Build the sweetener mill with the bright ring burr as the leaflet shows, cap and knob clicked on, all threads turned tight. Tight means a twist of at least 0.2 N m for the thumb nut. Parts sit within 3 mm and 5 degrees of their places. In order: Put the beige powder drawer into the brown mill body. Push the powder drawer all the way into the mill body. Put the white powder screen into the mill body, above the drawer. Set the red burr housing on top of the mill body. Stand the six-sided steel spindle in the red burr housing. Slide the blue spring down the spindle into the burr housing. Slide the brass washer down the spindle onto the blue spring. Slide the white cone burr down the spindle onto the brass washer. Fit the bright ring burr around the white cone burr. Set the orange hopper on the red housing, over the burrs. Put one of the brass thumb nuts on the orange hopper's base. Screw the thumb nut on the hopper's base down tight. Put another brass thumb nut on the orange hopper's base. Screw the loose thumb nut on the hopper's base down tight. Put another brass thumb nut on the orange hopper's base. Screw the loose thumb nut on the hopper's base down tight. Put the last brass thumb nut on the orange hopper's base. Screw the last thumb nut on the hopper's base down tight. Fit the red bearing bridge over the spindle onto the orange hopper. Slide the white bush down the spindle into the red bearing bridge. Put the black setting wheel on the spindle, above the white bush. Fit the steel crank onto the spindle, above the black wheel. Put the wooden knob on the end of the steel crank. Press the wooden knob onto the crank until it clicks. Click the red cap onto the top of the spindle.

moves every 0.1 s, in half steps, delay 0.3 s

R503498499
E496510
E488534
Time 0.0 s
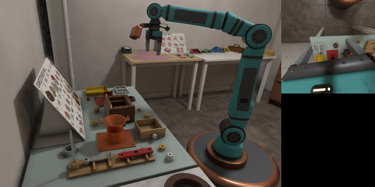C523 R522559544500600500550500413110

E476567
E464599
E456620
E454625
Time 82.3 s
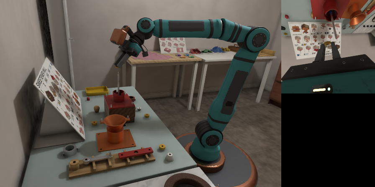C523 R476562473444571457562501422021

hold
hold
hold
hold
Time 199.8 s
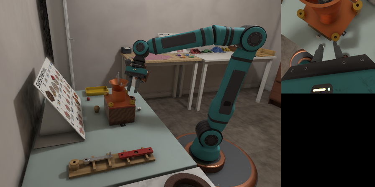C523 R494601487482591462409500542032

R479498468
R471498480
R465498496
R463498510
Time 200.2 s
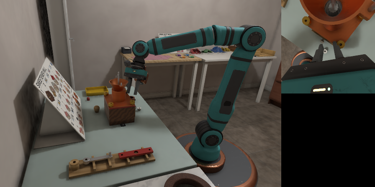C523 R493601480483591462409500542031

R469498523
R484498532
R500500539
R513498543
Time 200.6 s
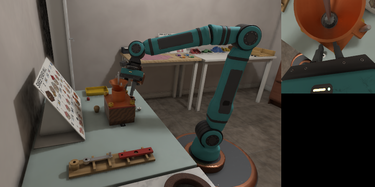C523 R487601478483591462409500542032

R518498540
R509498533
R496498524502500499495
R481498493
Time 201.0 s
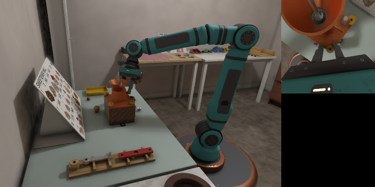C523 R485601484482590461409500541033

R475498461
R486498456
R504498474
R522498514
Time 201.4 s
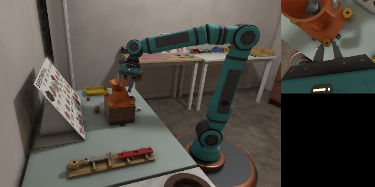C523 R485601488483591462409500541029

R530496541
R518496545
R501496526
R483498488
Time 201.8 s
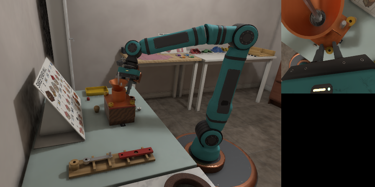C523 R484602483483591462409500541029

R475500459
R486498456
R504498474
R521498512
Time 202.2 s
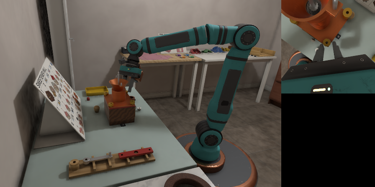C523 R485601488483591462409500541029

R530496541
R519496546
R503496527
R483498488
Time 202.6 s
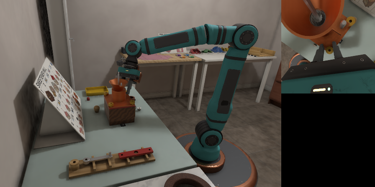C523 R484602483483591462409500541029

R475498461499496498504
R489498470500480500500
R505498498500464500500
R513498512498450501500
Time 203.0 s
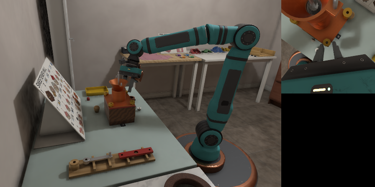C523 R485601487483591462409500541029

R512496511498448501500
R505498503500464500500
R502498500500482500500
R504498500
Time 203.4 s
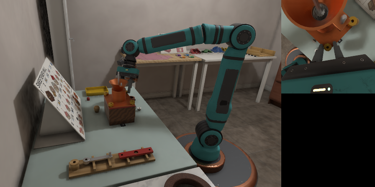C523 R484601485490591459403500524032

hold
hold
R502498500500500500482
hold
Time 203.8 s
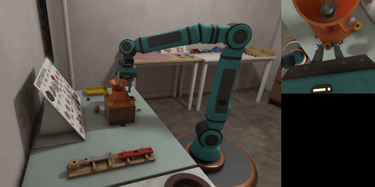C523 R485601485497591458400500508032

hold
hold
R502498500500502500500
R502496500500516500500
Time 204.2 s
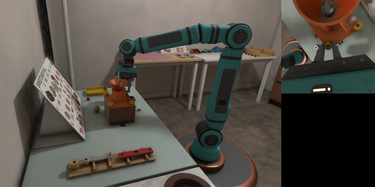C523 R485601485497591458400500508024

R502496500500530500500
R502498500500498500500
hold
hold
hold
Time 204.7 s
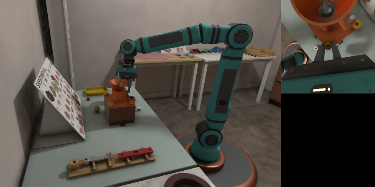C523 R485601485494591458401500515023

hold
R502498500500502502500
R502498500500508502500
R502498500500512500500
R502498500500516500500
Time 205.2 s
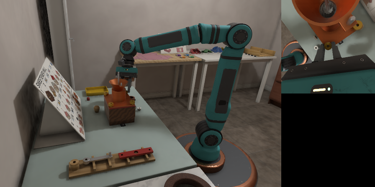C523 R485601485497591458400501509023

hold
hold
hold
R502498500500504500511
